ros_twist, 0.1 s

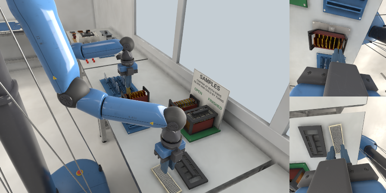R 396 -447 881, 0 0 -100, -99 -12 0, 20. L 435 62 948, 0 0 -100, -100 -1 0, 2. Base. Camera 122 -825 1478, 36 76 -54, 91 -41 2

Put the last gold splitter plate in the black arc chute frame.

right_twist: {linear: {x: 0.000, y: 0.000, z: 0.000}, angular: {x: 0.00, y: 0.00, z: 0.00}}
right_gripper: {position: 0.020}
left_twist: {linear: {x: 0.002, y: 0.000, z: -0.044}, angular: {x: 0.00, y: 0.00, z: 0.00}}
left_gripper: {position: 0.000}
cmd_vel: {linear: {x: 0.000, y: 0.000}, angular: {z: 0.00}}
